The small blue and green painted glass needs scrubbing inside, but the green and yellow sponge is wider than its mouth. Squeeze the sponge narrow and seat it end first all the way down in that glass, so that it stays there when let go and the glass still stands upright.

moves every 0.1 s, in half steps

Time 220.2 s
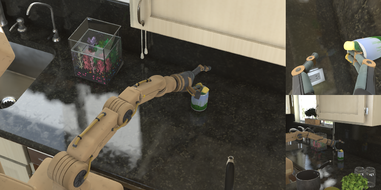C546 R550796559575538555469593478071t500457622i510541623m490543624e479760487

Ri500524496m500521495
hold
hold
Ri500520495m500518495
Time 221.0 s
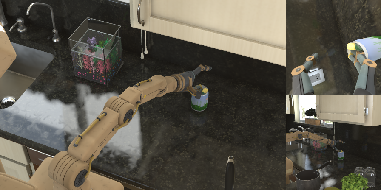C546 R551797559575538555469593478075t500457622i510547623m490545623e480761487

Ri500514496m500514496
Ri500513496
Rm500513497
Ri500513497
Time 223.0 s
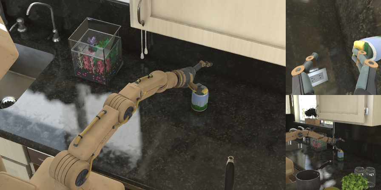C546 R551791560575538554470593478082t500455622i510552623m490553622e479756487

R487454491t500497500i500501500m500498501
R483456488i500494501m500493501
R480460485i500493501m500492501
R477464484i500494501
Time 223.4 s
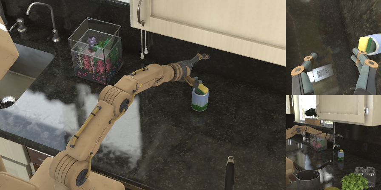C546 R547781557575537554470593478082t500453622i510550623m490549623e476745484

R477466484t500501500m500497501
R480468485t500497500i500499500m500499500
R481472487t500499500i500498500m500498500
R487480491t500507501i500493501m500493501
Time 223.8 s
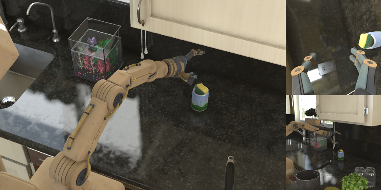C546 R542774554575537554470593478081t500451622i510547623m490546623e472737481

R493486494t500501500i500500499m500501500
R498494496i500501500m500502500
hold
Ri500502500
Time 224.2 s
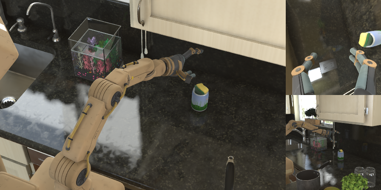C546 R541772553575537554470593478078t500453623i510546623m490546623e471735480

hold
hold
hold
hold
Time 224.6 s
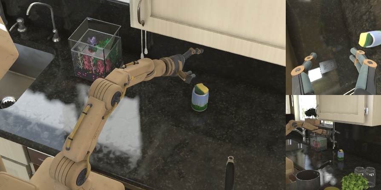C546 R541772553575538554470593478079t500452622i510547623m490546623e471735480

hold
hold
hold
hold
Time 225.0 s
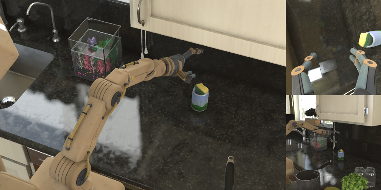C546 R541772553575538554470593478079t500452622i510547623m490546623e471735480

done
